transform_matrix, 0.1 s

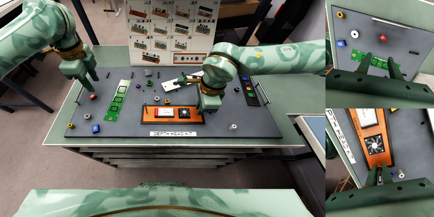R 416 -139 51, 0 0 -100, 100 -1 0, 14. L 497 260 106, 0 1 -100, 100 -1 0, 44. Base. Head 0 58. Camera 171 0 453, 53 0 -85, 0 -100 0
right matrix: 0.006 1.000 0.003 0.416 1.000 -0.006 0.003 -0.139 0.003 0.003 -1.000 0.051; gripper: 0.014
left matrix: 0.009 1.000 -0.003 0.497 1.000 -0.009 0.009 0.260 0.009 -0.003 -1.000 0.106; gripper: 0.044
base: 0.000 0.000 0.000
head: 0.000 1.013

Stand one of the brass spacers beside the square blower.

right matrix: 0.006 1.000 0.005 0.417 1.000 -0.006 0.005 -0.139 0.005 0.005 -1.000 0.041; gripper: 0.000
head: -0.002 1.010
